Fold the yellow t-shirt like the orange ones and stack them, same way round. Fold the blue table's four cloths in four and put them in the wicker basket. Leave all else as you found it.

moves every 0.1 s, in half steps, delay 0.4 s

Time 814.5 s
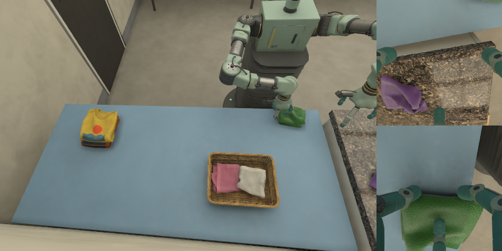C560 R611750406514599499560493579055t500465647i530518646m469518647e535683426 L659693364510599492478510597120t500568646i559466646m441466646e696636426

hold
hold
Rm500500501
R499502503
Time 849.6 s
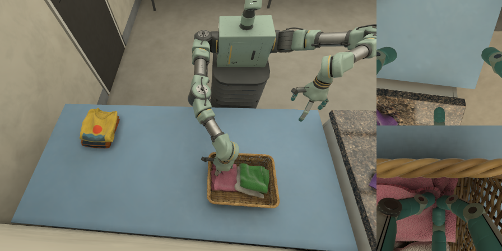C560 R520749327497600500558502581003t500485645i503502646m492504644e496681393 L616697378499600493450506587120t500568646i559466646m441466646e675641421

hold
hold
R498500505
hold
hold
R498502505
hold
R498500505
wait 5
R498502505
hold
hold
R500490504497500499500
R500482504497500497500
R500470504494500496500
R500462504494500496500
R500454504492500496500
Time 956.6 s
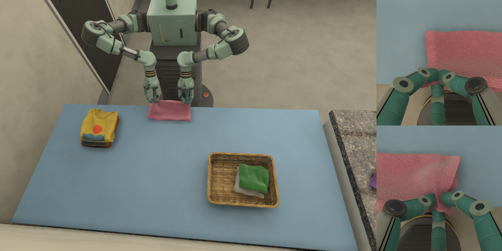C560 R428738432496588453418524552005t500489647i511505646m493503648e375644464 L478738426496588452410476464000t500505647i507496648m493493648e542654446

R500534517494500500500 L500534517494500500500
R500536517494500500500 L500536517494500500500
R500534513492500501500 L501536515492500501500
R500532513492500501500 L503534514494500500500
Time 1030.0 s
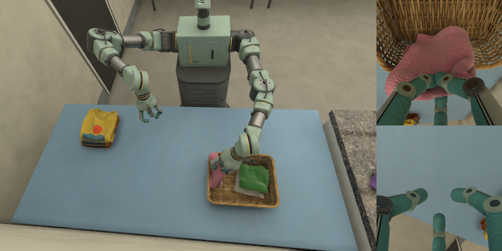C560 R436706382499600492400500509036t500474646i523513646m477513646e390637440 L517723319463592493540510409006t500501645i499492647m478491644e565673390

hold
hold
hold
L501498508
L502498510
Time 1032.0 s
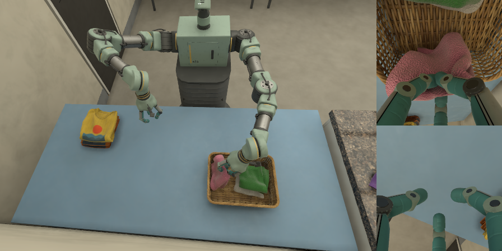C560 R436706382499600492400500509036t500474646i523513646m477513646e390637440 L524727318462592494540510409006t500501645i499492647m478491644e568676390

L534526500
L530526501499498498500
L527526503498498494500
L525524504499498492500
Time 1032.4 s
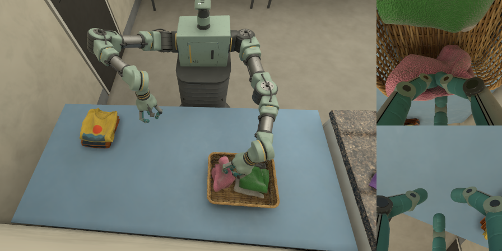C560 R436706382499600492400500509036t500474646i523513646m477513646e390637440 L530731316462592494540510409006t500501645i499492647m478491644e568678390

L521524505499500492500
L517520504499500492500
L512518504499500492500
hold
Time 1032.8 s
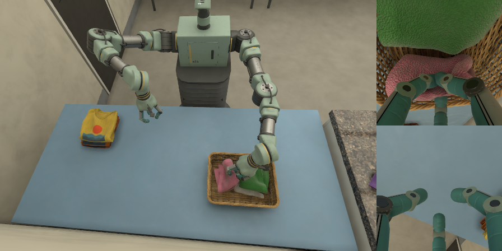C560 R436706382499600492400500509036t500474646i523513646m477513646e390637440 L534735315462592493540510409006t500501645i499492647m478491644e569680390

hold
hold
L502498510
hold
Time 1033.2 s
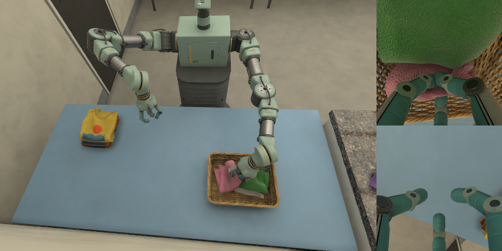C560 R436706382499600492400500509036t500474646i523513646m477513646e390637440 L538739315467594493541507409006t500501645i499492647m478491644e568682389

hold
hold
hold
hold
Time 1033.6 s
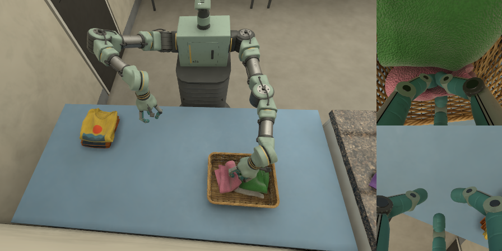C560 R436706382499600492400500509036t500474646i523513646m477513646e390637440 L538740315468595493541507409006t500501645i499492647m478491644e566682389

hold
L502496510
hold
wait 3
L496502508
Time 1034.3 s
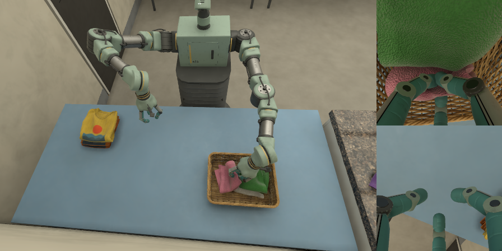C560 R436706382499600492400500509036t500474646i523513646m477513646e390637440 L538740315468595493541507409006t500501645i499492647m478491644e567682389

L495506508499500498500
L491512510499500496500
L491516510497500493500
L491516510
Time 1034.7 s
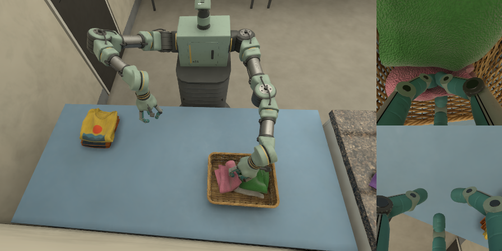C560 R436706382499600492400500509036t500474646i523513646m477513646e390637440 L538739315468595493541507409006t500501645i499492647m478491644e568682390

L492514507500500494500
hold
hold
hold
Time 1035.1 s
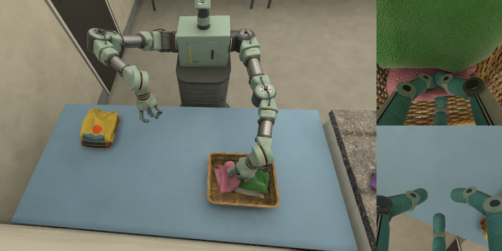C560 R436706382499600492400500509036t500474646i523513646m477513646e390637440 L537742315471595492541505409006t500501645i499492647m478491644e568683390

L501498508
hold
hold
hold
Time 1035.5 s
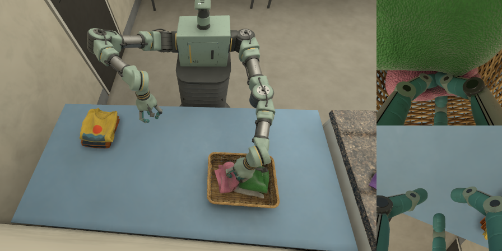C560 R436706382499600492400500509036t500474646i523513646m477513646e390637440 L536743315473596492541504409006t500501645i499492647m479491644e566683389

Lt500475481i468524465m529514482
Lt500494492i486513484m518507492
Lt500516500i511498497m505499501
Lt500519501i521492500m499496503
Lt500524502i523491500
Lt500521502i521492501m498495503
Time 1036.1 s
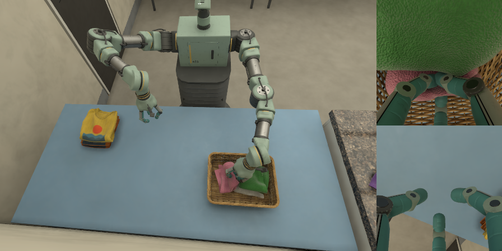C560 R436706382499600492400500509036t500474646i523513646m477513646e390637440 L536744315473596492541504409006t500501645i499492647m478491644e566684389

Lt500516501i509498500m499498501
Li501500501
Lt500494499i491505498m509506496
Lt500477493i478513490m523514488
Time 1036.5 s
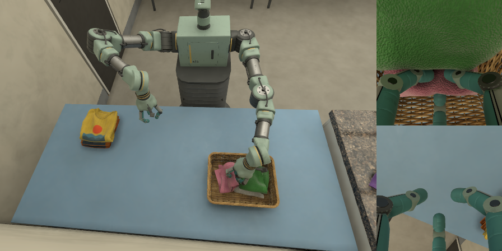C560 R436706382499600492400500509036t500474646i523513646m477513646e390637440 L536744315473596492541504409027t500519645i516488646m478488646e566684389

Lt500467486i467519478m533520476
Lt500472486i471517479m529517478
L503496507t500483492i480511487m520511487
L503494507t500492498i487506494m512508494
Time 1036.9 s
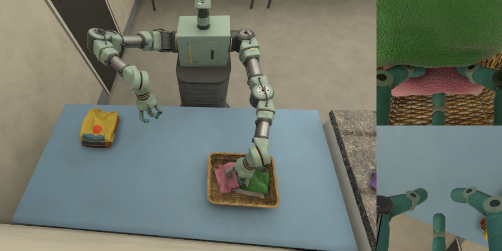C560 R436706382499600492400500509036t500474646i523513646m477513646e390637440 L536744315473596492541504409040t500533646i523487646m479487647e566684389

L505492507t500498501i494502498m506504498
L505492507t500500501i496501499m503503499
L505492507t500500501i498500500m501502500
L504492509t500500501i499499501m500501501
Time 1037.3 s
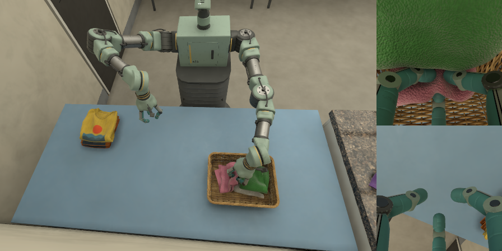C560 R436706382499600492400500509036t500474646i523513646m477513646e390637440 L536744315473596492541504409011t500515641i513494642m491494641e566684389

L505488509t500501501i500499501m499500501
L507484508i500499501m499500501
L508480505i500499500
L507478506i500499500
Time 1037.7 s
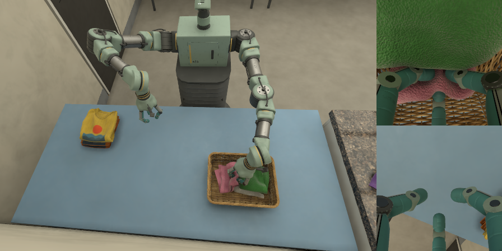C560 R436706382499600492400500509036t500474646i523513646m477513646e390637440 L536743315473596492541504409016t500518644i514493644m489493643e566683389

L505482507i501499500m499500500
L504488509t500500501
Lm499500501
Li500499500
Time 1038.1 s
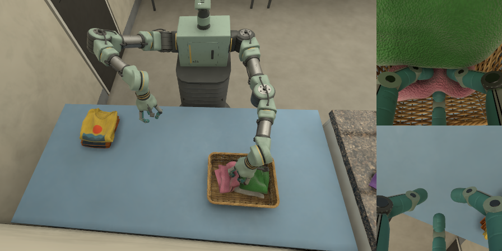C560 R436706382499600492400500509036t500474646i523513646m477513646e390637440 L537741315473596492541504409019t500520646i516492645m487492645e567682389

hold
hold
L503488507
L507478506497500499500
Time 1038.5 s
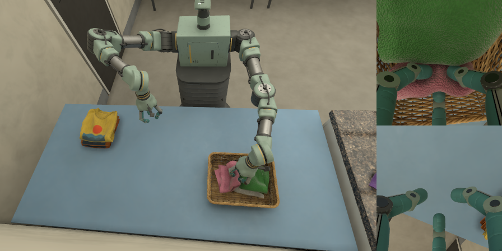C560 R436706382499600492400500509036t500474646i523513646m477513646e390637440 L537739315473596492541504409022t500520646i517491646m486491646e568681389

L509464507
L510456509
L511450513
L511448517
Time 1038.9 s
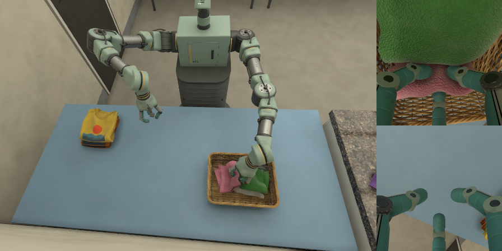C560 R436706382499600492400500509036t500474646i523513646m477513646e390637440 L537739315473596492541505409023t500520647i518490646m485491647e568681390

L508448522498498501500
L507450525
L507456525
L506464521
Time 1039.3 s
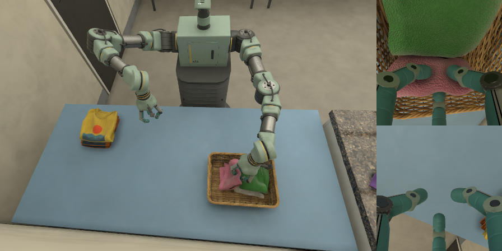C560 R436706382499600492400500509036t500474646i523513646m477513646e390637440 L539733315473596491541503409023t500520647i518490646m485491647e571677390

L504476518
hold
hold
hold
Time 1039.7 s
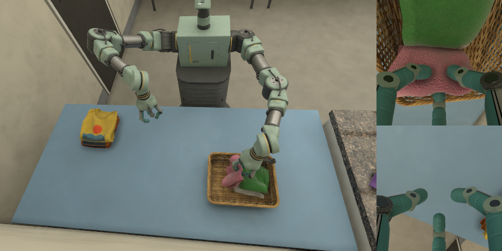C560 R436706383499600492400500509036t500474646i523513646m477513646e390637440 L540725319473596490542502409023t500520647i518490646m485491647e578673391

hold
hold
hold
L500498500
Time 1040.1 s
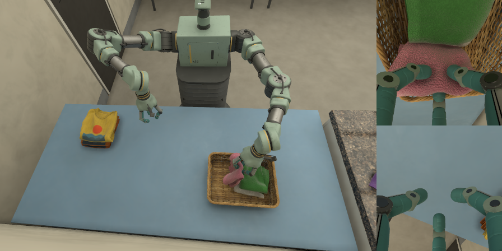C560 R436706382499600492400500509036t500474646i523513646m477513646e390637440 L540723320473596490542503409023t500520647i518490646m485491647e581671392

hold
hold
L499498503497500499500
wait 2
L501496504500500500500
Lt500493497i492505497m509505496
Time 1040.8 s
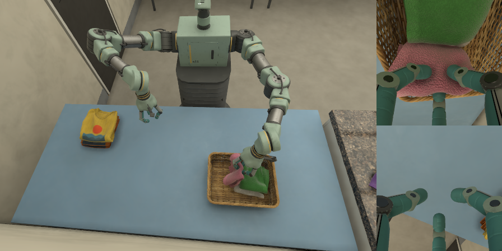C560 R436706382499600492400500509036t500474646i523513646m477513646e390637440 L540723319473596490542503409023t500520647i518490646m485491647e580671392

Lt500483491i479512488m521512486
Lt500473484i468518476m532519474
Lt500472482i466519471m533519470
Lt500475484i468518472m532519471
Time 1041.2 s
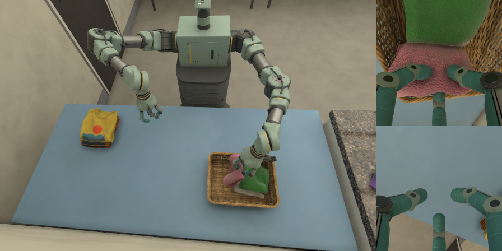C560 R436706382499600492400500509036t500474646i523513646m477513646e390637440 L540723319474596490542502409022t500520647i517490646m485491647e580671392

hold
hold
Li469517473
hold
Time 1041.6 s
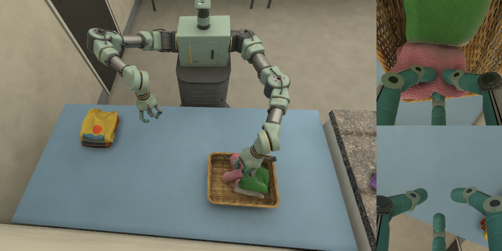C560 R436706382499600492400500509036t500474646i523513646m477513646e390637440 L540723319473596490542502409009t500513643i512494644m490493644e580671392

hold
hold
hold
hold
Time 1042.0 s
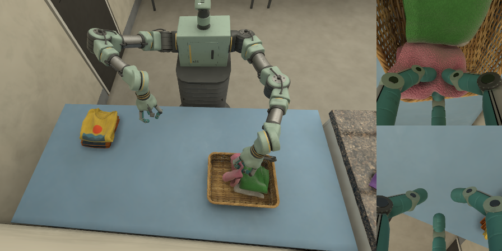C560 R436706382499600492400500509036t500474646i523513646m477513646e390637440 L540723319473596490542502409009t500513643i512494644m490493644e580671392

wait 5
L499490503
L496482501501500502500
L491474499
L487470499500502504500
L482470498500502504500
L480470497500502504500
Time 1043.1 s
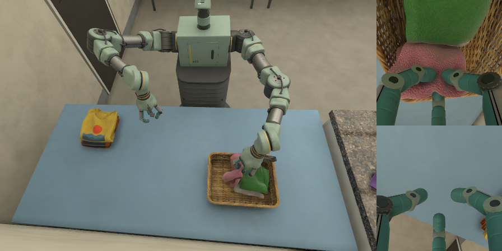C560 R436706382499600492400500509036t500474646i523513646m477513646e390637440 L540723319473596490542502409009t500513643i512494644m490493644e580671392

L473478497500502504500
L470484499501500504500
L461490500
L458492501501500504500
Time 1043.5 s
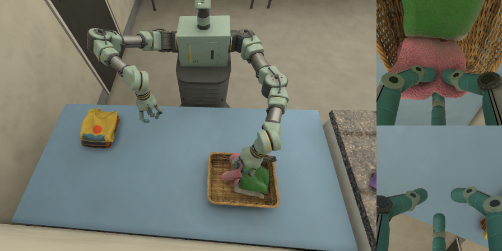C560 R436706382499600492400500509036t500474646i523513646m477513646e390637440 L538719318472595490541503409009t500512643i512494644m490493644e576669391

L450494504
L446496505500500504500
L445496508
L445498508500500504500
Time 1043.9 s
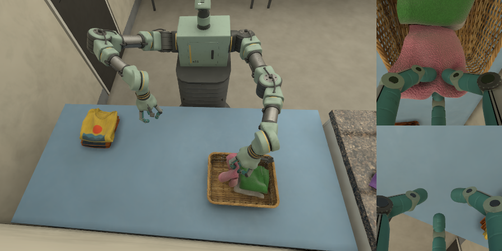C560 R436706382499600492400500509036t500474646i523513646m477513646e390637440 L534716317470595491541504409009t500512643i512494644m490493644e569668391

L446500510
L447506511500500504500
L454510513
L466516513500500504500
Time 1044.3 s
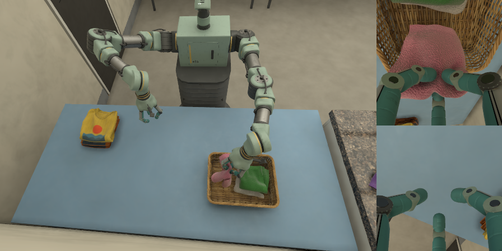C560 R436706382499600492400500509036t500474646i523513646m477513646e390637440 L525716316468594491541505409009t500512643i512494644m490493644e561668390

L481520511
L497522510500500504500
L509526507500500504500
L519526506500500506500
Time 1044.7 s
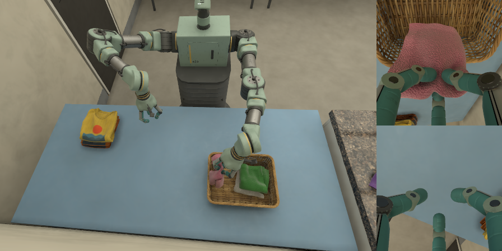C560 R436706382499600492400500509036t500474646i523513646m477513646e390637440 L516717316466594491541506409009t500512643i512494644m490493644e554669390

L523526504
L523522504
L517514506
L511506507
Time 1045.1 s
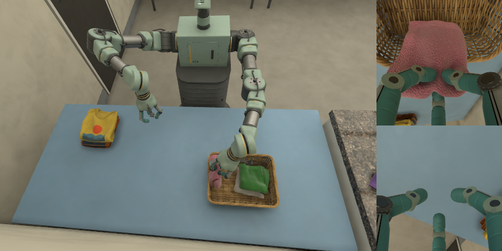C560 R436706382499600492400500509036t500474646i523513646m477513646e390637440 L514720317464593491540507409009t500512643i512494644m490493644e556671390

hold
hold
hold
hold
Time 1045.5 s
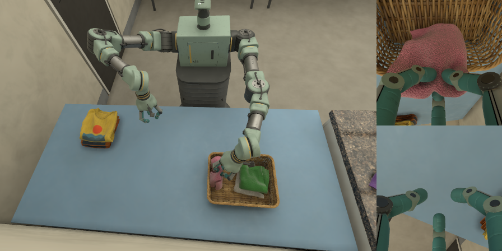C560 R436706382499600492400500509036t500474646i523513646m477513646e390637440 L517724316462592492540508409009t500512643i512494644m490493644e559674390

hold
L504498509
L504498511
hold
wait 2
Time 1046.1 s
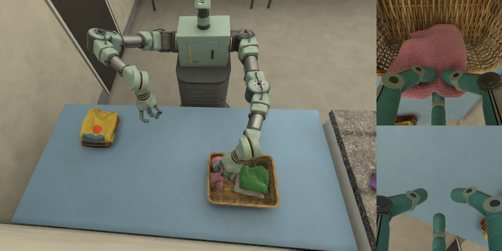C560 R436706382499600492400500509036t500474646i523513646m477513646e390637440 L517725316462592492540508409009t500512643i512494644m490493644e560674389

L501496508
hold
hold
hold
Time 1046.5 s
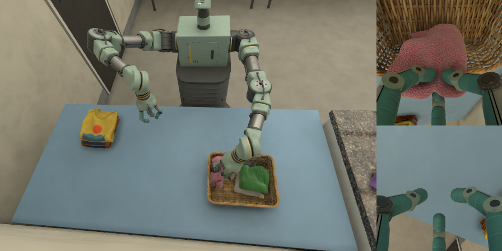C560 R436706382499600492400500509036t500474646i523513646m477513646e390637440 L518725317462592492540508409009t500512643i512494644m490493644e561674389

hold
L508500505
L517502504
L525504504501502502500
L531506503
L536508504
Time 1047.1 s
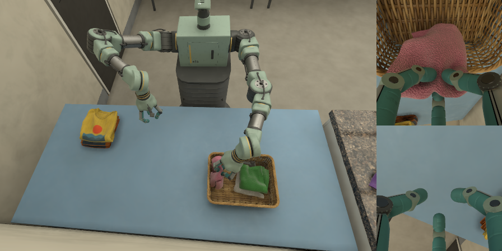C560 R436706382499600492400500509036t500474646i523513646m477513646e390637440 L517725317462592492540508409009t500512643i512494644m490493644e562674390

L537512503t500477485
L540514504
L542518504
L542522504
